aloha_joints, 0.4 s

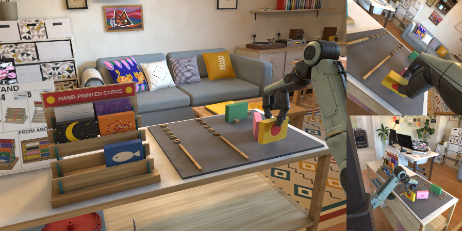R joints 83 2 137 13 -103 -14, 194 -403 124, 0 0 -100, 48 -88 0, 8, tips 19 37 149, 21 74 150, 8 54 76, -13 51 68. Torso joints 594. Base. Camera 463 467 469, 8 -93 -35, -100 -7 -4
[1.443, 0.034, 2.388, 0.221, -1.800, -0.249, 0.07, 0.019, 0.037, 0.149, 0.021, 0.074, 0.150, 0.008, 0.054, 0.076, -0.013, 0.051, 0.068, 0.594, 0.000, 0.000, 0.000]

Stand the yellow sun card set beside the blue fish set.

[1.443, 0.046, 2.394, 0.223, -1.821, -0.245, 0.00, 0.022, 0.057, 0.143, 0.024, 0.054, 0.143, 0.008, 0.054, 0.075, -0.013, 0.051, 0.067, 0.594, 0.000, 0.000, -0.001]
